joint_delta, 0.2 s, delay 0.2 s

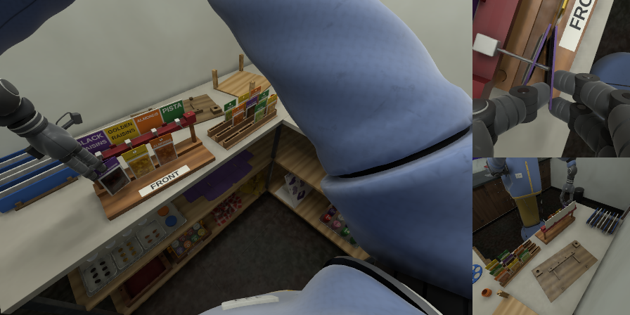R joints 123 -13 -111 96 -71 29 -25, 606 255 190, 6 -19 -98, -78 -62 7, 0, tips 0 -11 176, 15 9 177, -15 8 178. Torso joints 641. Base. Camera 132 -26 636, 64 -22 -73, -32 -95 0

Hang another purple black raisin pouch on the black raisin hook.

R498495495488500501492500t500508496i500495498m500494498 B500500500
